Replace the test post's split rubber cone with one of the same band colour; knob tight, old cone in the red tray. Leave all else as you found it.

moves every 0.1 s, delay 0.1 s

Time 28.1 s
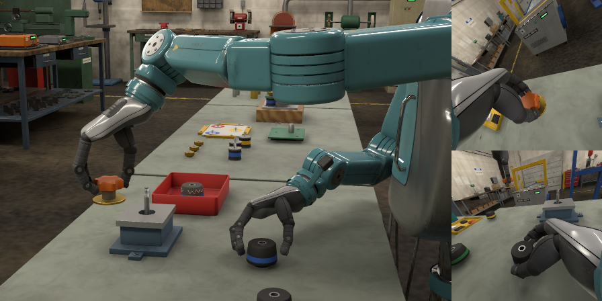C513 R517605515487561422401500516063t515508625i521586625m504586625e595585603 L453569491500600500588500548036t516480624i521429625m504429626e525518449

Rt500505500i500494500m500494500
Rt500511500i500489500m500489500
Rt500511500i500488500m500488500
Rt500511500m500489500
Rt500501500i500499500m500500499
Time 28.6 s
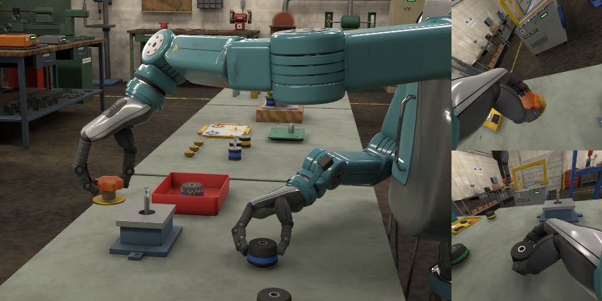C513 R517605515487561422401500516047t515515625i521578626m504577626e595585603 L453569491500600500588500548036t516480624i521429625m504429626e525518449

Rt500507499i500496499m500499499
Rt501514497i500492498m501497498
Rt501516497i500490498m501495499
R500494500t501516497i499489498m500493498
R500482500i499489499m500493499
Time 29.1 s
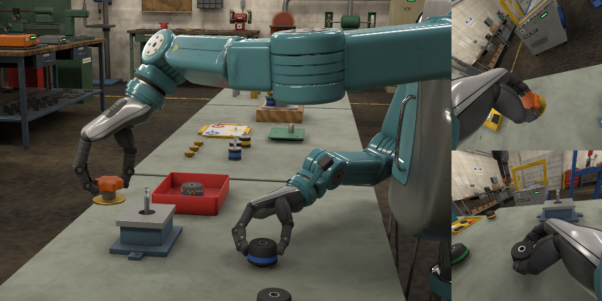C513 R517605515487561422401500516045t515516624i521577625m504577625e595585603 L453569491500600500588500548036t516480624i521429625m504429626e525518449

R499467501
R497455502
R492450504500501500500
R484450507500502500500e473490497
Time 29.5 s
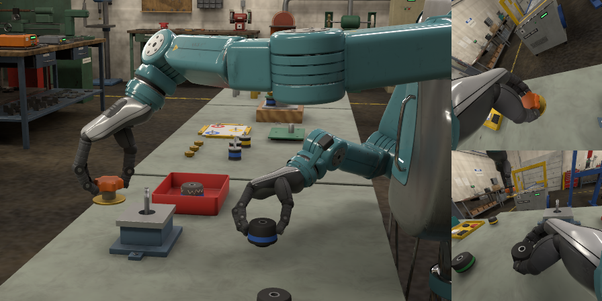C513 R516593516487561422401500516044t515517624i521576625m504575625e592584603 L453569491500600500588500548036t516480624i521429625m504429626e525518449

R475456511500504500500e469487498
R465465517500505500500
R458475520500506500500
R454485522500507500500e475484502
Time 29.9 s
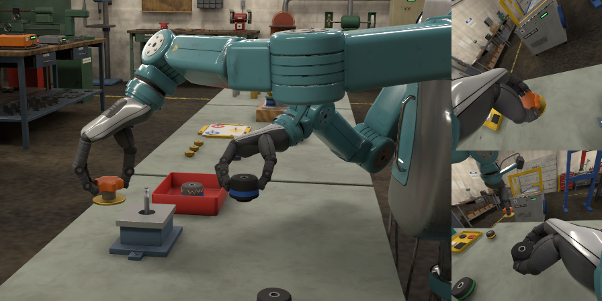C513 R506575520483561423402500521043t515517624i521576625m504575625e581579602 L453569491500600500588500548036t516480624i521429625m504429626e525518449

R452492523500508500500e472480510
R452494524500508500500e473479510
R452495525500508500500e477481504
R452495524500508501500e480482498
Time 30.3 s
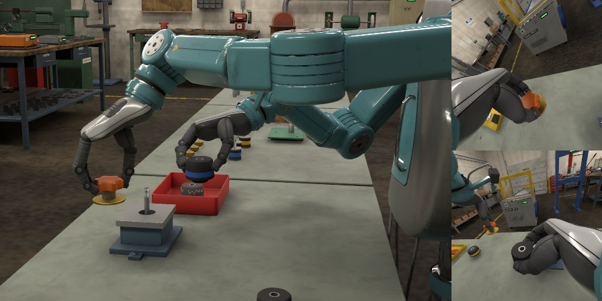C513 R486570530476562425405500531043t515517624i521576626m504575625e569571605 L453569491500600500588500548036t516480624i521429625m504429626e525518449

R456499521500508501500e483484496
R462505518500507500500
R473510513500505500500
R486514507
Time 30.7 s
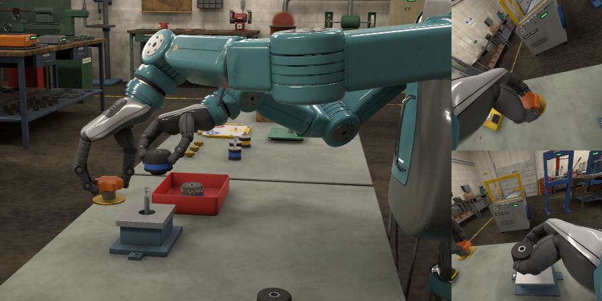C513 R467570539468561428409501541043t515517624i521576626m504575625e562564604 L453569491500600500588500548036t516480624i521429625m504429626e525518449

R495513503 Lt500485497i500511497
hold
R500502500
R501500499500501500500
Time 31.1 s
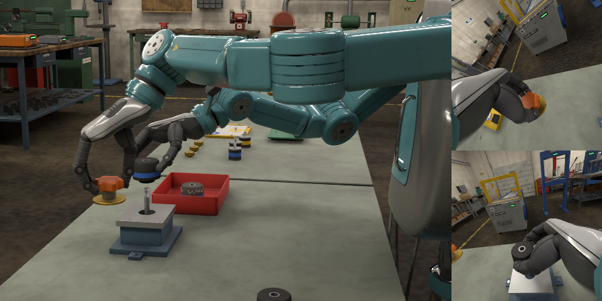C513 R462574541466561429410500543043t515517624i521576626m504575625e561563603 L453569491500600500588500548036t515480624i522429625m504429626e525518449

hold
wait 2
R500500501
R500501501
R501503501
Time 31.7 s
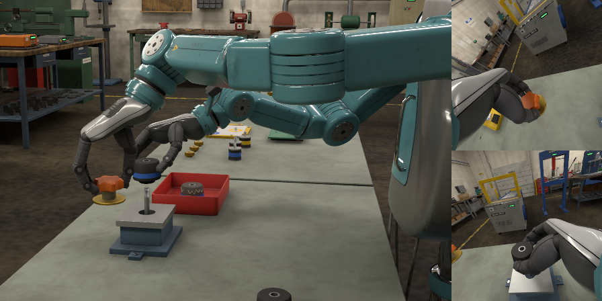C513 R463574541466561429410500544043t515517624i521576626m504575625e561563603 L453569491500600500588500548036t515481624i522429625m504429626e525518449

R501505501 Lt502484498i499510498m500505499
R500505500
R500505500
R501505500
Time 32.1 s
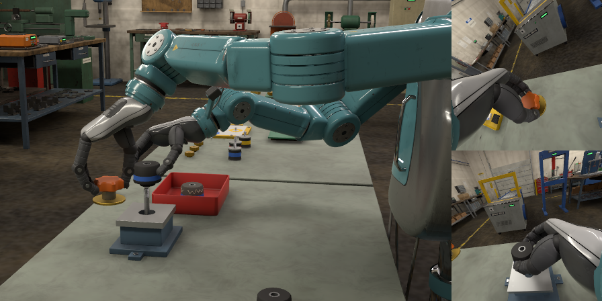C513 R463576542466561429410500544043t515517624i521576626m504575625e562564603 L453569491500600500588500548036t515480625i521429625m504429626e525518449

R501506500
R500507500
R500507500
R500507500
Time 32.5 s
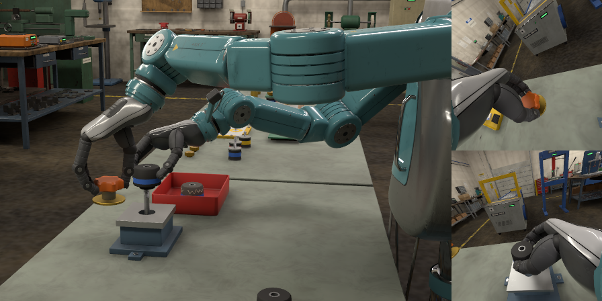C513 R463578541465561429410500544043t516517624i521576626m504575625e563565603 L453568491500600500588500548036t516480625i521429625m504429626e525518449

hold
hold
hold
hold
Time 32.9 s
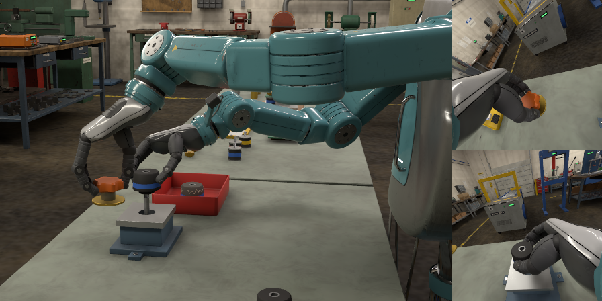C513 R463580541466561429410500544043t515517624i521576626m504576626e563565602 L453569491500600500588500548036t516480625i521429625m504429626e525518449

R501500500
R501508500
R501518500
R501523500e501502503
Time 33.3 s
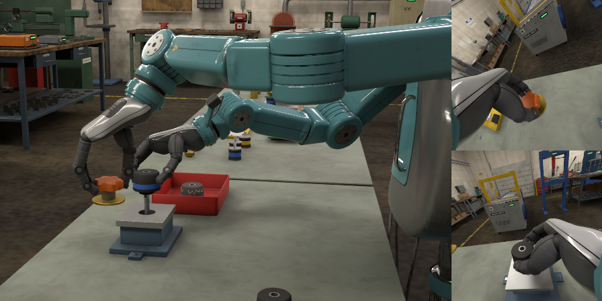C513 R463581541465561429410500544043t515518624i521576626m504576626e563565602 L453569491500600500588500548036t516480625i521429625m504429626e525518449

R501523500e499499507
R501519501
R501513501
R501507500
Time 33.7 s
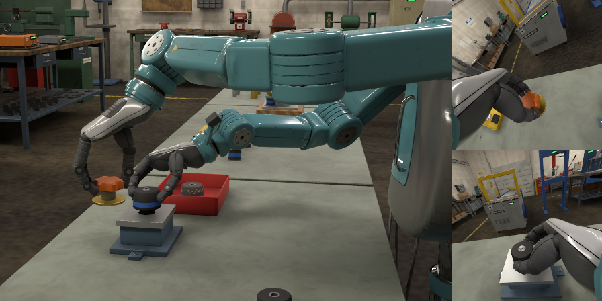C513 R463590541465561429410500544044t515517624i521577626m504576626e563566603 L453569491500600500588500548036t516480625i521429625m504429626e525518449

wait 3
Rt501508499i500494499m500496499
Rt500501500i500499500m500499500
R501499500t500499500i500501500m500501500
R501497502t500499500i500501500m500501500
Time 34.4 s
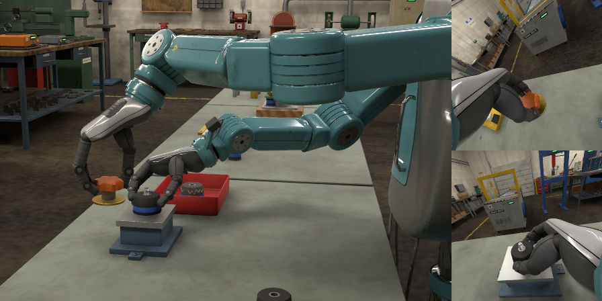C513 R463591541466561429410500544048t515515624i521579626m504578626e564566603 L453569491500600500588500548036t516480625i521429625m504429626e525518449

R504490508t500498500i500502500m500502500
R508482517t500497500i500502500m500502500
R511476528t500492500i500507500m500508500
R511475538t500489500i500510499m500511499 L500500503
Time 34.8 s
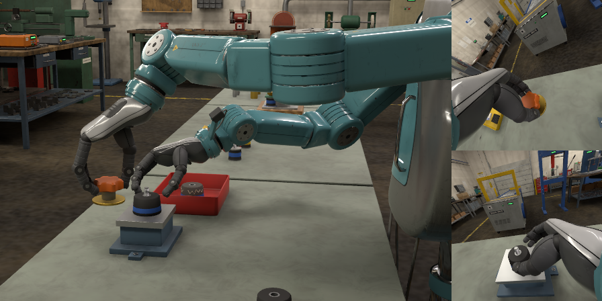C513 R465586546465561429410500544053t515513624i521581626m504580626e565567607 L453569491500600500588500548036t516480625i521429625m504429626e525518449

R510479545t500492500e508495542 L503500517500496500500
R508486550i500504500e510493544 L506500533500490500500
R505492549m500501500e511492539 L508500546500487500500
R504495544 L509501552499485500500
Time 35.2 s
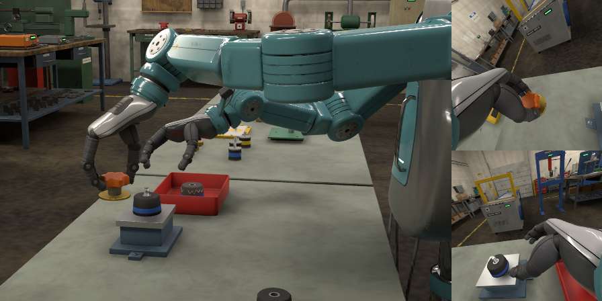C513 R469578566465562429410500544071t515504624i521591625m504591625e569565623 L454569500500600500583500556036t516480625i521429625m504429626e523518455

R503496534 L510501553500484500500
R502497525 L510501553500485500500
R501498513 L509501552500485500500
R500499505 L509502550500485500500
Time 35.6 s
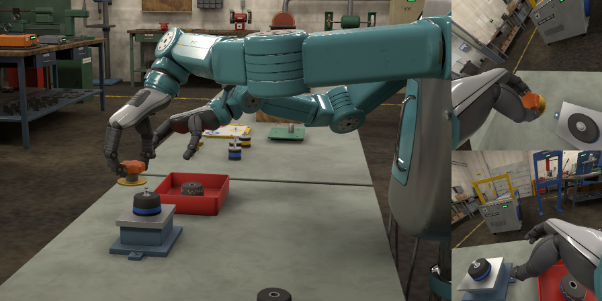C513 R470577579466561429410500544072t515503624i521590626m504590625e573563634 L458569523500600500569500573036t516480625i521429625m504429626e518520477

L508506543500487500500
L507511533499491500500
L504515519500495501500
L501515507500498501500
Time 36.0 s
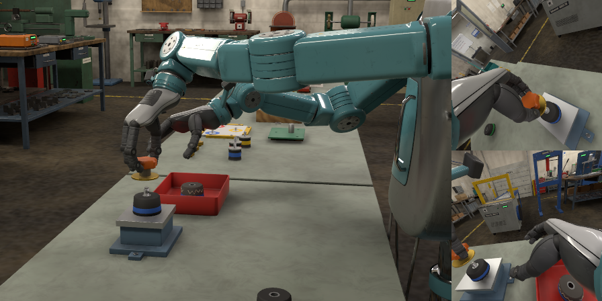C513 R470577579466561429410500544072t515503624i521590626m504590625e573562635 L462573539501600500555500583036t516480625i521429625m504429626e521521502

R500500499 L499510501
hold
hold
hold
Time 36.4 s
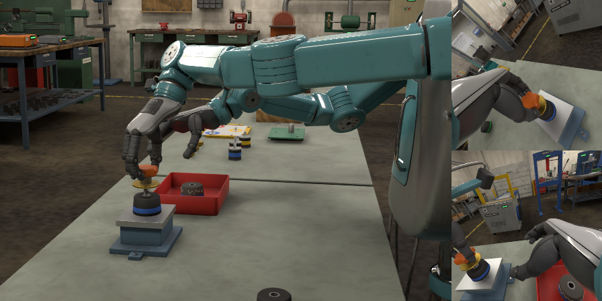C513 R470577579466561429410500544072t515503624i521590626m504590625e573562635 L462576540500600500554500584036t516480625i521429625m504429626e522523505

hold
L500500499
L501501499
L501503499
L500505500
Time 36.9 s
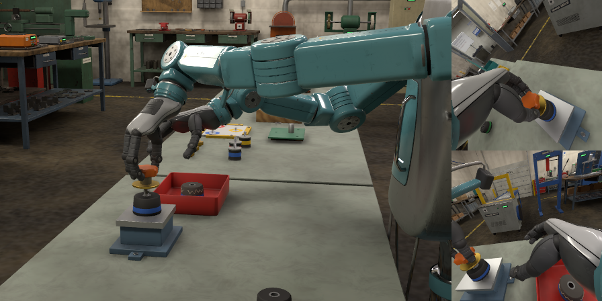C513 R470577579466561429410500544072t515503624i521590626m504590625e573562635 L462577540500600500554500584036t516480625i521429625m504429626e522524505

L500505500
L500505500
L500506500
L500506500
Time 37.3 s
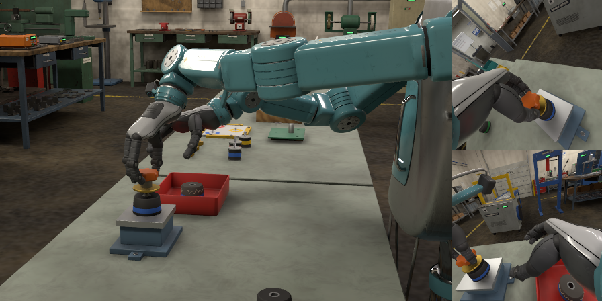C513 R470577579466561429410500544072t515503624i521590626m504590625e573562635 L462579540500600500555500584036t516480625i521429625m504429626e522525505

L500505500
L500504499
L500505499
L500500500
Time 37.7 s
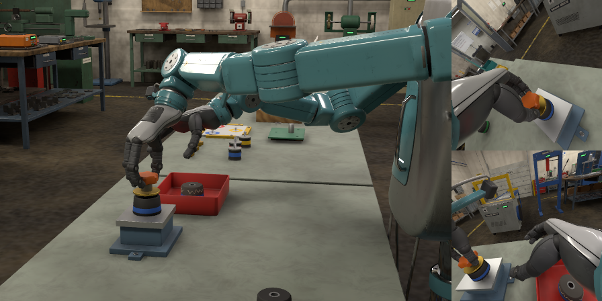C513 R470576579466561429410500544072t515503624i521590626m504590625e573562635 L462580540500600500555500584036t516480625i521429625m504429626e523525505

hold
hold
hold
hold
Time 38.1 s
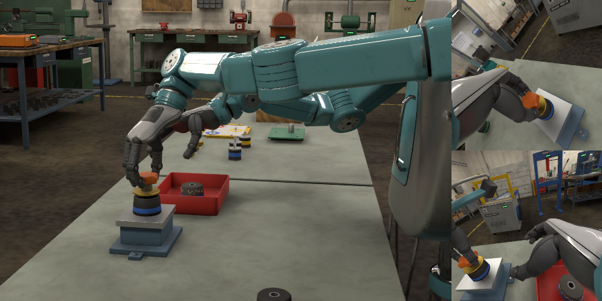C513 R470577579466561429410500544072t515503624i521590626m504590625e573562635 L462580540500600500555500584036t516480625i521429625m504429626e523525505

hold
L500501499500519500500
L499501500500538500500
L499502500500548500500
L499502500500550500500e494498448
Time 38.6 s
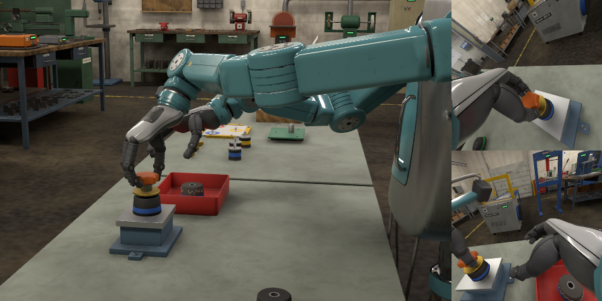C513 R470577579466561429410500544072t515503624i521590626m504590625e573562635 L462580540500600500575500567036t516480625i521429625m504429626e520526495

L500502500500550500500
L500502500500548500500
L500502500500540500500t500484496
L500501500500530500500e502497478
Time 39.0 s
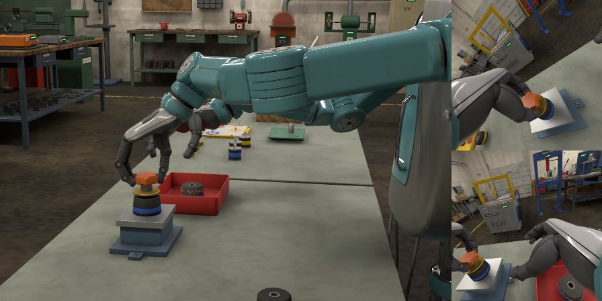C513 R470577579466561429410500544072t515503624i521590626m504590625e573562635 L462580540500600500600500502036t516480625i521429625m504429626e519526475

L500501500501524500500
L500500500501522500500
L500498500500516500500
L500497500500509500500
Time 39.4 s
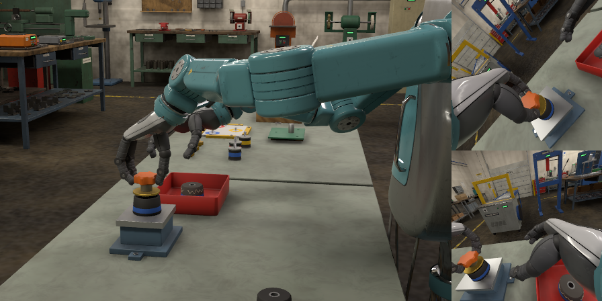C513 R470577579466561429410500544072t515503624i521590626m504590625e573563635 L462580541500600500593500463036t516480624i521429625m504429626e520525467

hold
L500497500
hold
Lt499485497
Lt499488498i500509498m500504499
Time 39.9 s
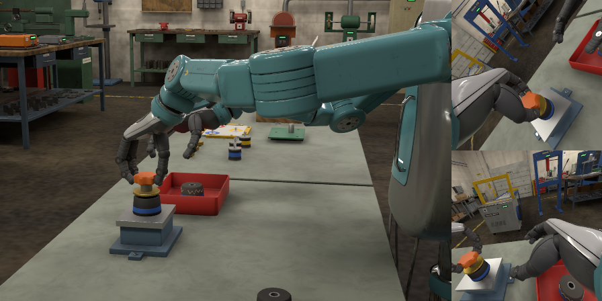C513 R470577579466561429410500544072t515503624i521590626m504590625e573563635 L462580541500600500590500456036t516480624i521428625m504429626e520525466

L499497501t500495499i500503499m500502499
L498497501t500501500i500499500m500499500
L498497501i500498500
L497498500t500501500i500497500m500497500
L489500495500498499500i500497500m500497500
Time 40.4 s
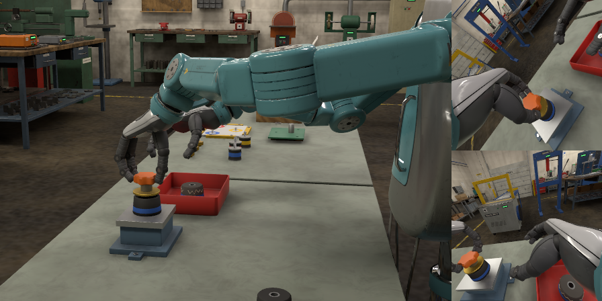C513 R470576579466561429410500544072t515503624i521590626m504590625e573562635 L461579541499600500590501456041t516484625i521427625m504428626e520525467

L479501490500496499500t500502500i500495500m500493500
L472501494500495500500t498503499i500493500m500491499
L471501504500494501500t497498499m500493499
L479501517500494500500m500497500
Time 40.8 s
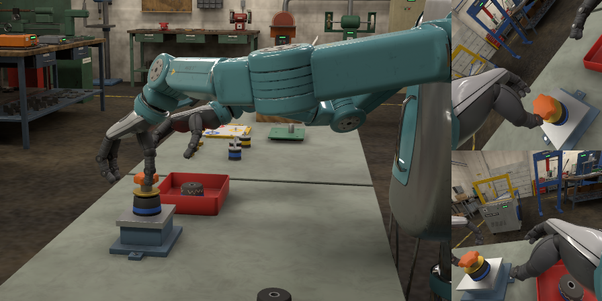C513 R470576579466561429410500544072t515503624i521590626m504590625e573563635 L453579538500600500592500461059t514495624i521421625m504420625e519525470

L490500525500494500500t503492500
L505500526500494500500t507493501
L518502522500494500500t510497501e500497509
L526504510500494500500t511505502
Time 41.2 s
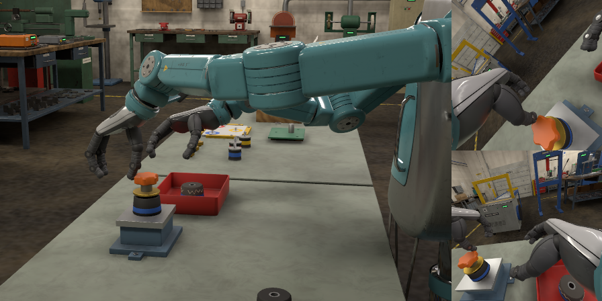C513 R470577579466561429410500544072t515503624i521590626m504590625e573563635 L449578546500600500595500469046t510480623i521419625m504418626e518524481

L528504495500493500500t507510502
L520504481500493500500t503512501
L510504473499494499500t498511500
L497504472499494499500t494508500
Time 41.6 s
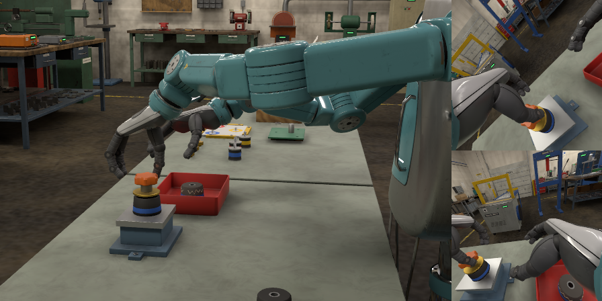C513 R470577579466561429410500544072t515503624i521590626m504590625e573562635 L458579544499600501597501477053t524487625i521419625m504419626e519524476

L486503475499494500500t493504500
L477502486500494500500t492499500
L474502497500494500500t492492500
L479502512500494500500t496488500
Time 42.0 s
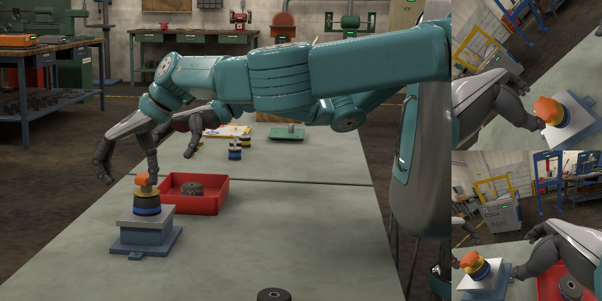C513 R470576579466561429410500544072t515503624i521590626m504590625e573562635 L452579536500600500599500486067t514501624i521419625m504419626e519524472

L488502523500494500500t501487500
L502501526500494500500t506489501
L515502524500494500500t510495501e500498516
L525503513500494500500t511503501e500498499
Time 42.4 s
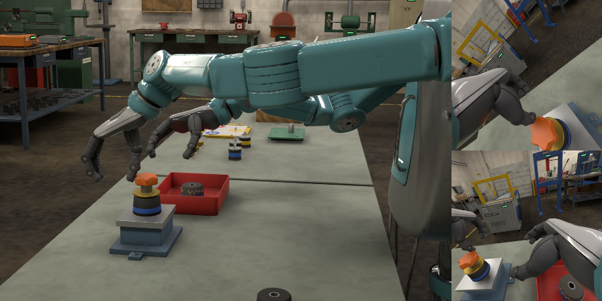C513 R470577579466561429410500544072t515503624i521590626m504590625e573562635 L448579543500600500600500494045t508479623i521419625m504419626e518524483

L529504500500494500500t509510501
L523504484499494500500t503514501
L514504474499494499500t498514501
L501504471499494499500t494511501
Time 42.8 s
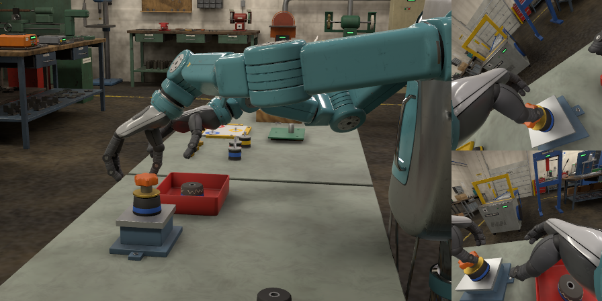C513 R470577579466561429410500544072t515503624i521590626m504590625e573562635 L458579543499600501600501502052t525486624i521419625m504419626e518524480

L489503472499494499500t492505500
L480502482499494500500t491499500
L475502494500494500500t492492500
L478502509500494500500t497490500
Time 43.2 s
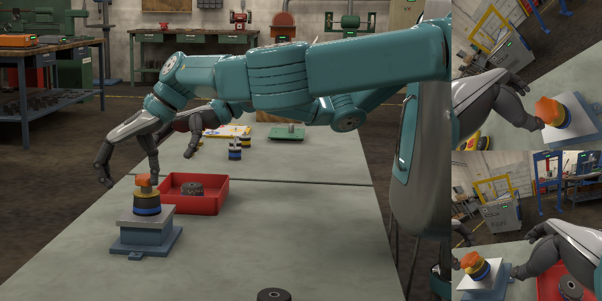C513 R470576579466561429410500544072t515503624i521590626m504590625e573562635 L453580534500600500599500511066t512500624i521419625m504419626e519524475

L485502520500494500500t503488501
L499501525500494500500t508490501
L512502526500494500500t512496501
L523503517500493500500t512504501e500499507
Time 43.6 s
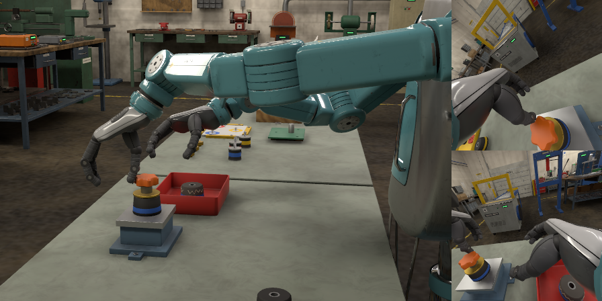C513 R470577579466561429410500544072t515503624i521590626m504590625e573562635 L448579540500600500598500519044t508478623i521419625m504419626e519524486

L529504505500493500500t508512502
L526504489499494500500t502515501
L518503477499494500500t497514501
L505503471500494499500t493510500
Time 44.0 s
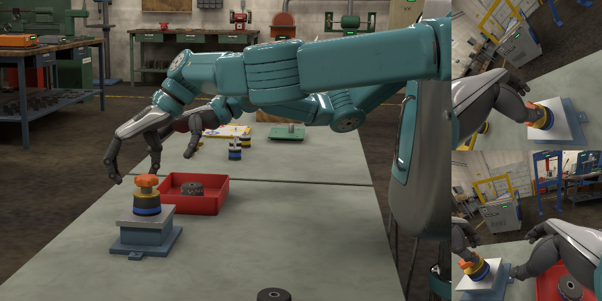C513 R470577579466561429410500544072t515503624i521590626m504590625e573562635 L458579541499600500596500527054t524487624i521419625m504419626e518524485

L493503472500494499500t492504500
L483503480499494500500t491498500
L476502490499494500500t494492500
L476502504500494500500t499488500
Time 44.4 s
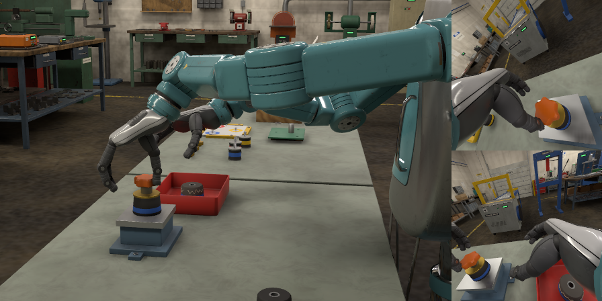C513 R470576579466561429410500544072t515503624i521590626m504590625e573562635 L455580532500600500594500535067t511501624i521419625m504419626e519524479

L482502517500494500500t505487501
L496502525500494500500t510490501
L509502528500494500500t512498501
L521503520500494500500t511506501e501498512
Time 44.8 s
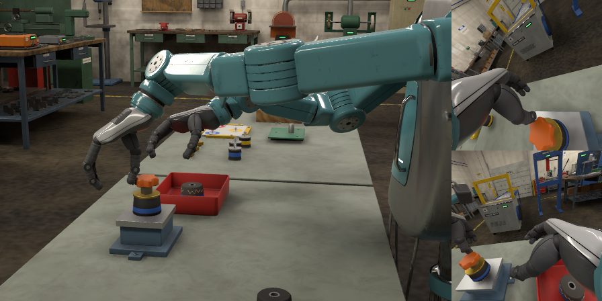C513 R470577579466561429410500544072t515503624i521590626m504590625e573562635 L448580537500600500590500543044t510478623i521419625m504419626e519524491

L528504509500494500500t506512501e499500495
L527504492499494500500t500514501
L521503480499494500500t496512501
L509502473499494500500t493508500
